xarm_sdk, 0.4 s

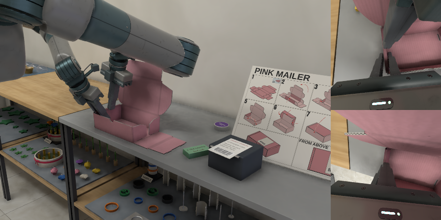R 539 96 74, -1 27 -96, 2 -96 -27, 0. L 509 106 32, 56 1 -83, 2 -100 0, 17. Base. Camera -244 -877 492, 71 62 -33, 66 -75 1
right.set_servo_cartesian([538.5, 96.0, 74.1, -164.6, -0.1, 1.4])
right.set_gripper_position(0)
left.set_servo_cartesian([509.5, 105.9, 32.0, 179.7, -33.8, 1.5])
left.set_gripper_position(113)
base.move(0.0, 0.0, 0.0)

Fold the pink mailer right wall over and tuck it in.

right.set_servo_cartesian([533.8, 44.6, 102.7, -170.0, 0.0, 1.3])
left.set_servo_cartesian([510.9, 106.2, 29.3, 179.7, -33.8, 1.5])
left.set_gripper_position(0)
